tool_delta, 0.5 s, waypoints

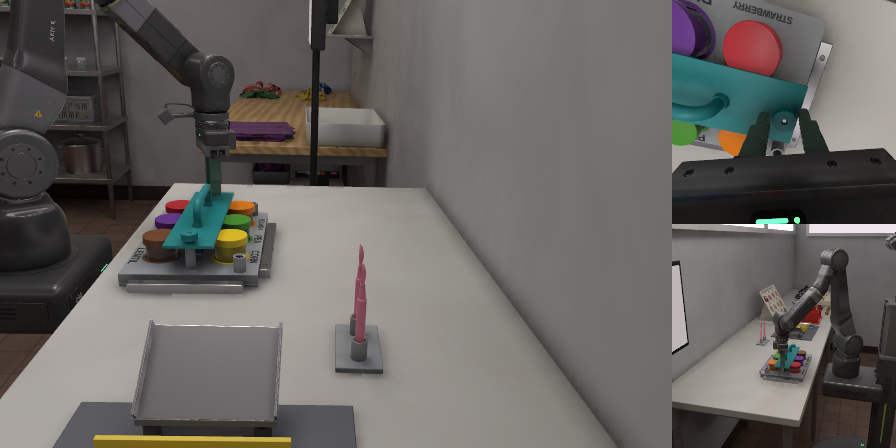R -239 320 1121, 0 100 -1, -38 1 92, 33. Base. Camera 1268, 1 33 94, 100 -4 0

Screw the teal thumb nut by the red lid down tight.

R501500500500500523490 B500500500
